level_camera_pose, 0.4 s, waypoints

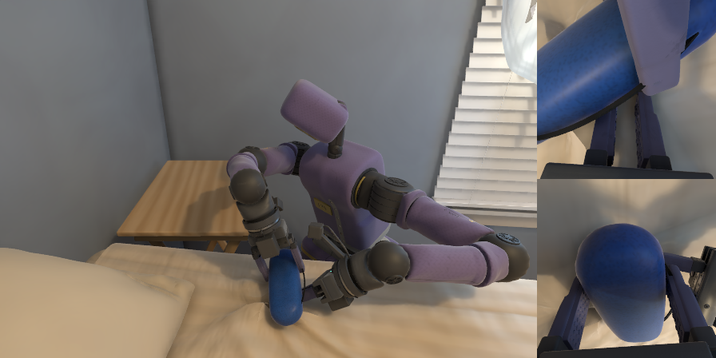R 28 424 462, 36 91 -18, 93 -37 -4, 58. L 60 459 431, -74 64 21, 51 33 79, 14. Camera 1172, 0 45 89, 100 0 0
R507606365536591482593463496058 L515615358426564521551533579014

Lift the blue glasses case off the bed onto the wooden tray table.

R507605366540590481591458496049 L518612355427566516565561545014
